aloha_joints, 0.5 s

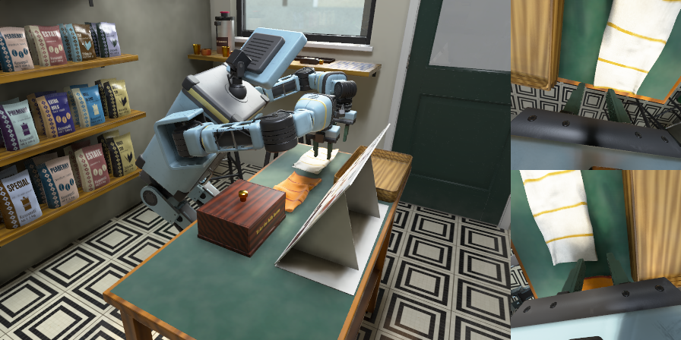R joints 141 14 -91 94 -76 81 -1, 495 32 79, 3 17 -98, 99 -15 0, 40. L joints 147 48 -101 102 105 -92 -47, 529 253 75, -1 0 -100, -99 16 1, 40. Torso joints 251. Base. Camera 656 -1199 606, -30 85 -44, 94 33 1
[2.568, 0.836, -1.766, 1.775, 1.827, -1.603, -0.816, 0.36, 2.465, 0.241, -1.593, 1.649, -1.321, 1.412, -0.009, 0.36, 0.251, 0.000, 0.000, 0.000]

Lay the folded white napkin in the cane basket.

[2.473, 0.834, -1.785, 1.798, 1.747, -1.523, -0.809, 0.36, 2.389, 0.239, -1.651, 1.699, -1.413, 1.335, 0.051, 0.36, 0.251, 0.000, 0.000, 0.000]
